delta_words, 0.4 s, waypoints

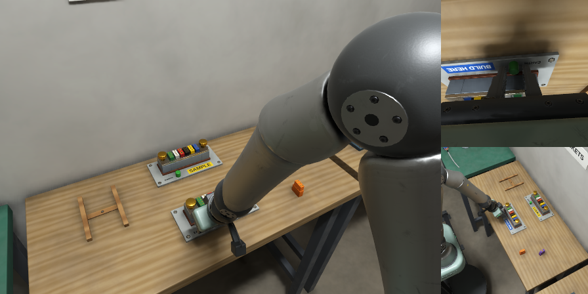R -9 604 436, -22 89 39, -87 0 -49, 25. Camera 632, 2 64 77, 100 -3 0

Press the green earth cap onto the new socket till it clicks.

R up 50 tipnear 1 open 17
